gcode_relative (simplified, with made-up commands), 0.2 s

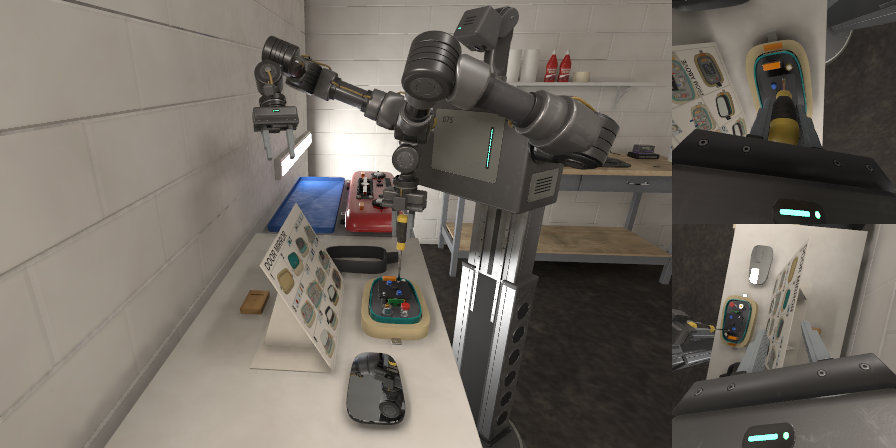R 551 -229 439, 13 51 -85, 97 -26 0, 46. L 274 -64 220, 1 0 -100, -50 87 0, 29. Base. Camera 987 677 625, -52 -78 -35, -83 55 0

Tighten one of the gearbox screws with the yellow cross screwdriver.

T2 G91 G1 X-0.3 Y0.3 Z0.9 A0.2 B0.0 C-23.1 S0.0
